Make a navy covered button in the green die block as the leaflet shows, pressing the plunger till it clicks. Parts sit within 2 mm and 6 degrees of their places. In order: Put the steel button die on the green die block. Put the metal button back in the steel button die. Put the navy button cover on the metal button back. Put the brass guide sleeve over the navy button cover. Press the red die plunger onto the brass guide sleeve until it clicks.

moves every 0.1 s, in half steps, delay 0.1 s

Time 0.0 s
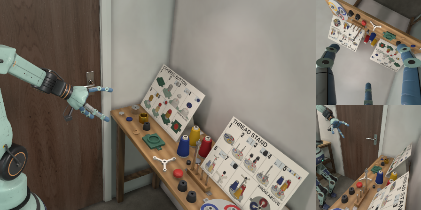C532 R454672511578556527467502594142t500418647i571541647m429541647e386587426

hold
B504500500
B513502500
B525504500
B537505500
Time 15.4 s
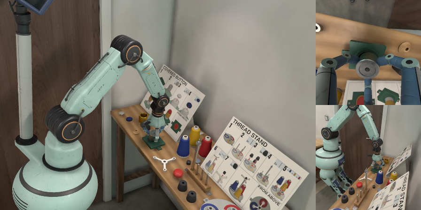C532 R511751576495599509481490598043t500468637i525514632m475514632e475619537

R501496502491500496500
R500496500495500499500
hold
hold
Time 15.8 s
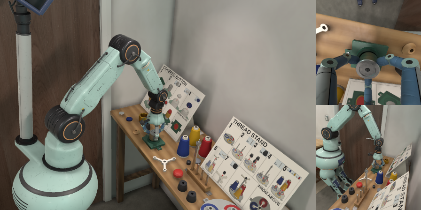C532 R512751576499600500481500598043t500469637i525514632m475514632e474619539

hold
hold
R499498503495500499500
R499502503489500497500
R501508502492500498500
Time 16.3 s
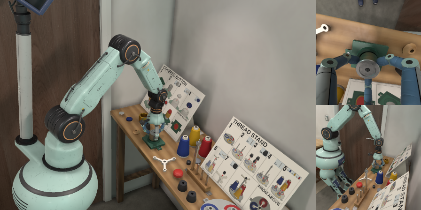C532 R512750576500600499481501598043t500469637i525514632m475514632e474620540

R500514500
R500512500
R500514500
hold
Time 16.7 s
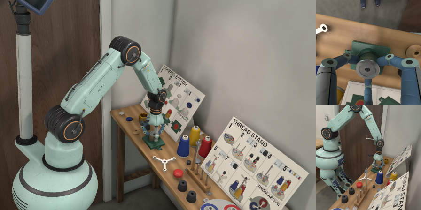C532 R512754576501600495481506598043t500469637i525514632m475514632e474622542

Rt500514493i482490490m518492491
Rt500513494i484491491m517492492
Rt500514493i483490490m518492491
Rt500511495i486492492m515493493
Rt500504498i495497498m505497498
R500500500t500499500i501500500m499500500
Rt500497500i502501501m497501501
Rt500495501i504502503m496502503
Rt500491506i510506512m490506512
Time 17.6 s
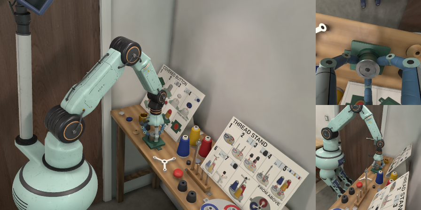C532 R512754576501600495481506598047t500467637i527515633m473515632e474622542

Rt500491506m492506510
Rt500494505i504503505m496503505
Rt500500501
R500494500t500505498i494497493m506497493
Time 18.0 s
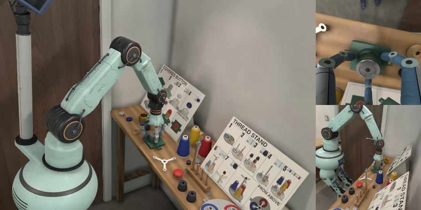C532 R512754576501600495481506598068t500457643i536521644m464521643e474622542

R499470498502500496500t500510493i491495490
R495446503508500493500t500507492i496498494m504498494
R475446529517498490500t500503495i497498495m504498495
R454460556524496486500i498499498
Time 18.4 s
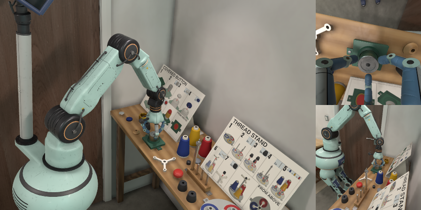C532 R512749576503600496481504598052t500465639i529517636m470518637e471617539

R440480571525498487500t500500499m503498498
R434496577524498490500t500501498
R437506581522498494500t500502497
R438510579517496497500t500502499i499499499
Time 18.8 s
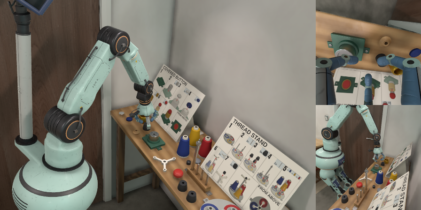C532 R502742589512598513479490597047t500466635i527516633m473516633e462611540

R437514578512496500500t500502501i496497498m504498498
R435514579508498502500t500501500i501500500m499500500
R437514581505498504500t500501499i501501501m499501500
R438514579501498506500m498501501
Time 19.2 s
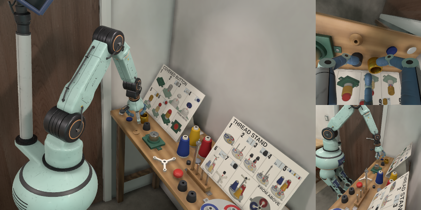C532 R486745609514596524477479595042t500469634i524514632m475514632e456614548

R439516581494496509500
R439520581486496511500
R441526580477498512500
R447530574472498512500
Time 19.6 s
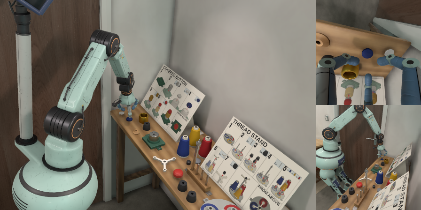C532 R472748626507598519476483596045t500469633i526515633m474515633e451623559

R460536557476498510500
R474536534483500506500
R487524517492500502500
R494510506498500501500
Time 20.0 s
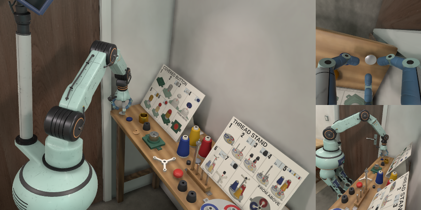C532 R463756638501600501476499597045t500469633i526515633m474515633e448639571

R500502500
hold
hold
hold
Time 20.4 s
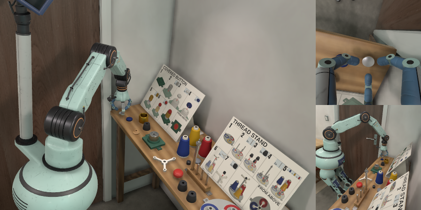C532 R462757639500600500476500597045t500469633i526515633m474515633e447641572

hold
R500512500t500503500i496497500m505497500
R500524500
R500522500t500506500i495497500
R500512500t500505500i495497500m505497500
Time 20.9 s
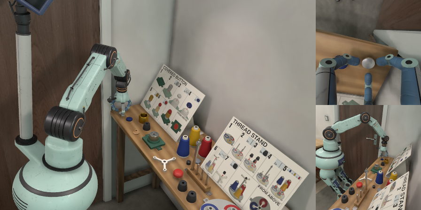C532 R462760639500600500476500597039t500471633i524514633m477513633e448643572

Rt500505500i495497500m505497500
Ri495497500
Rt500503500i495497500m505497500
Rt500499499i499499499m501499499
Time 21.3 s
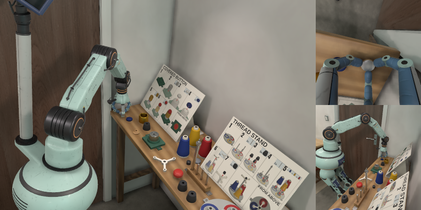C532 R462761639500600500476500597028t500477633i519511633m481511633e448644573

Rt500501498i496498497m504498497
Rt500502498i495498496m505498496
Rt500504499i495498498m505498498
Ri495497498m505497498
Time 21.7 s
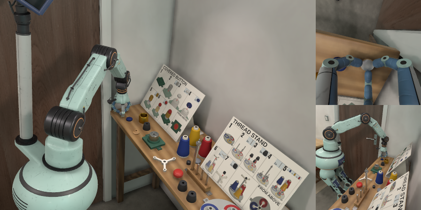C532 R462761639500600500476500597026t500477632i517510632m483510632e448644573

Rt500504498i495497497
Rm506496497
hold
R502498499
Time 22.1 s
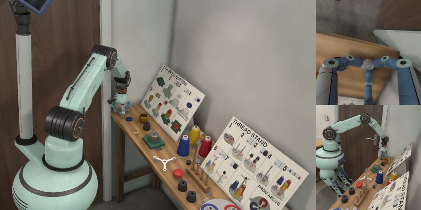C532 R462761639500600500476500597026t500477632i517510632m483510633e448644573

R506476491506500499500
R515452479516500495500
R533446454525500492500
R551454429530500489500
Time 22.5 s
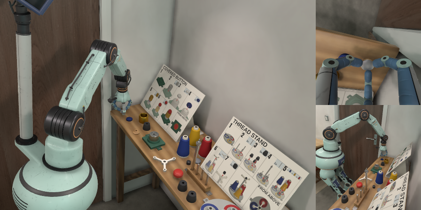C532 R465754636503600508476493597025t500477632i517510632m483510633e448636569

R561464416526500489500
R564472412517500490500
R565476414508500490500
R566478416500500493500
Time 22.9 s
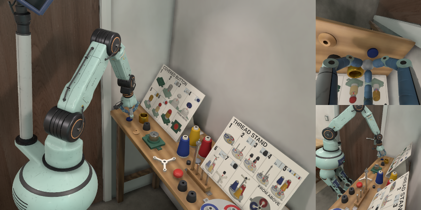C532 R477748620510596525475478594025t500477632i517510632m483509633e453619554

R566480416493502497500
R568482415489502497500
R569482414485500502500
R569482416479500508500i495496497m505496496
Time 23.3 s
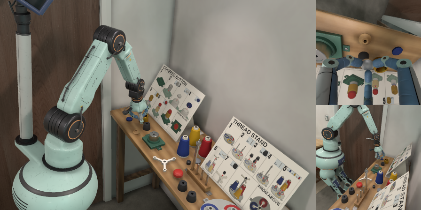C532 R493743599513597521474483595025t500477632i517510632m483509633e458612544

R569488416475500513500
R568496419476500514500
R554512435481502514500
R538526454484502512500
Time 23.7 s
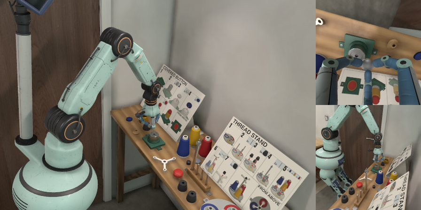C532 R508741581504600506475495597025t500476632i517509632m483509632e466611537

R520522476490500506500
R509508492
hold
R500500500
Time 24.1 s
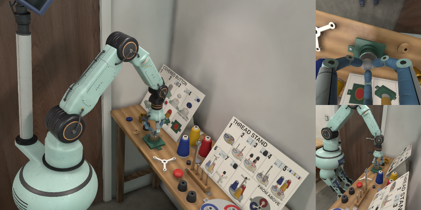C532 R512744576500600500476500597025t500476632i517509632m483509632e471615537

hold
hold
hold
R499512503
R501524506
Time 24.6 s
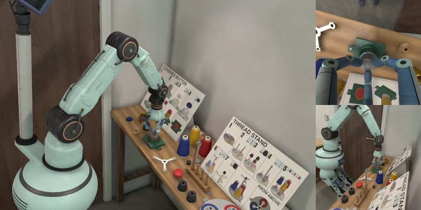C532 R512744576500600500476500597025t500476632i517509632m483509632e471616537

R501526506
R501520502
R500510500
hold
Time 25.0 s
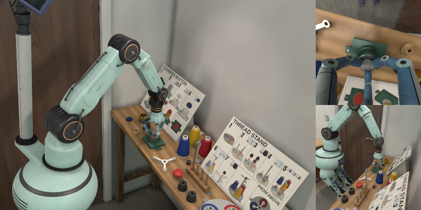C532 R512749577500600500476500597026t500476632i518509632m483509632e473619539

Ri496496497
hold
Rt500503499i497497498m503497498
Rt500501500i499499500m501499500
R500502500t500499500i501501500m499501500
Rt500497500i503502500m497502500
R497498499t500494500i505503500m495503500
R486478504503498498500t500490502i510506500m490506500
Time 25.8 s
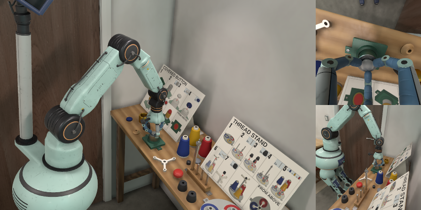C532 R512749577500600500476500597029t500474632i519510632m482510632e473619539

R470462511508498493500t500494500i508505500
R441468526513498487500t500498500
R418486543516496488500
R414502555515494491500
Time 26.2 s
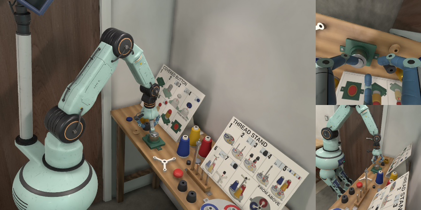C532 R505743580505600506474496597047t500467633i527515632m473515632e466612537

R418510561515494493500
R425514573512496497500
R434516580507496500500
R446520589500496504500
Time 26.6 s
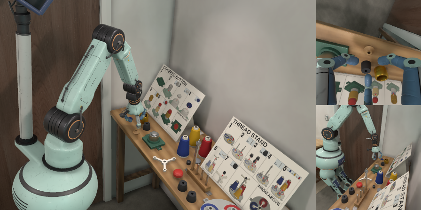C532 R487745594511598516470487595047t500468633i528515632m472515632e457611542

R456524594492494507500
R467530597486494511500
R478532595483496510500
R488538577482496509500
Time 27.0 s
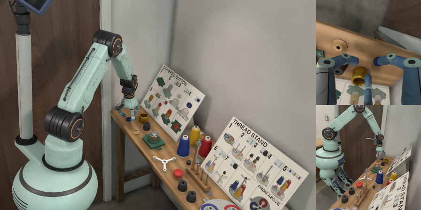C532 R477750614505599511467491594047t500468633i528515632m472515632e454621555

R493540551485498507500
R498528527493498504500
R501510509
R501502502500500500500
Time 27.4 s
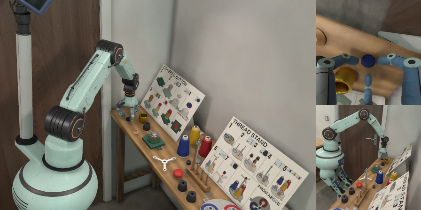C532 R475758626500600500465500594047t500468633i528515632m472515632e455635566

R500500500
hold
hold
hold
R500514500
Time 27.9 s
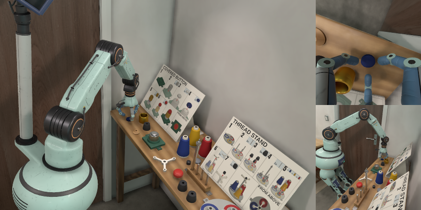C532 R475758626500600500466500594047t500468633i528515632m472515632e455636566

R501526502
R501528502
R500520500
R499512498
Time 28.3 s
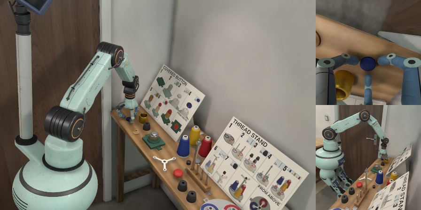C532 R475762626500600500466500594047t500468633i528515632m472515632e455638567

hold
Ri500501501m500501501
hold
Rt500504500i496498501m504498501
hold
Rm504498500
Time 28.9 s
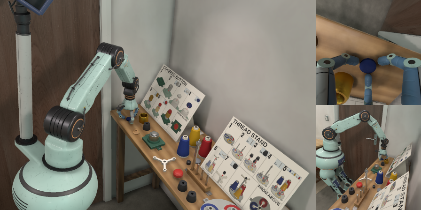C532 R475763626500600500466500594046t500469633i527515632m473515632e455639568

Rt500506500i496498500m504498500
Ri496498500m504498500
Ri496498500m504498500
Rt500499500i499500500m501500500
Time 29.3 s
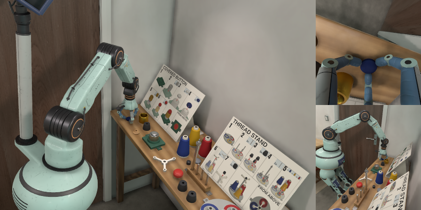C532 R475763626500600500466500594035t500475633i523513632m477513632e455639568

Rt500501498i497498498m503498498
Rt500503498i494497497m506497497
Rt500504498i493496497m507496497
hold
R500500500m506497497
R500494500
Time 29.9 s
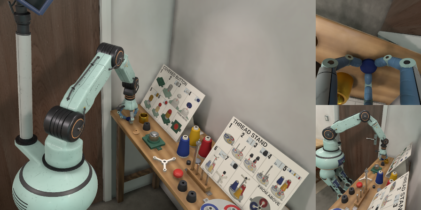C532 R475763626500600500466500594033t500475632i521512632m479512632e455639568

R502468499506498499500t500504498
R503440493513494494500
R519430470520490490500
R538438442525486487500
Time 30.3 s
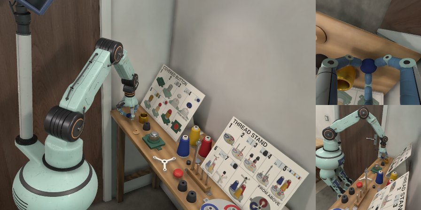C532 R475754625503600507463495593033t500476632i521512632m479512632e454633564

R552452424523484484500
R559464415516484483500
R560474414506486487500
R562478413497486490500
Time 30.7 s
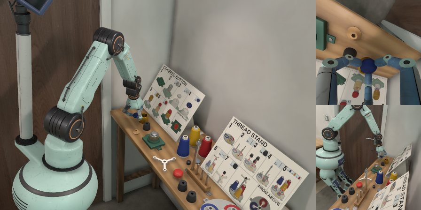C532 R488745609512597523451486586033t500476632i521512632m479512632e456616549

R563482415487484498500
R565484414478484506500
R566488416474486511500
R565496418473486514500
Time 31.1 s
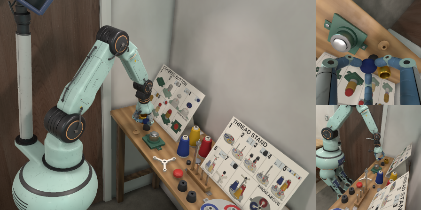C532 R500741592511598516442493581033t500476632i521512632m479512632e462611539

R553512433478488513500
R538526454484490512500
R518522475
R506508491
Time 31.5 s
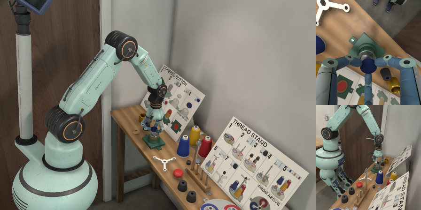C532 R512744576500600501434499576033t500476632i521512632m479512632e470615537

R501500497497500499500i494496496m505496497
R500500500
hold
hold
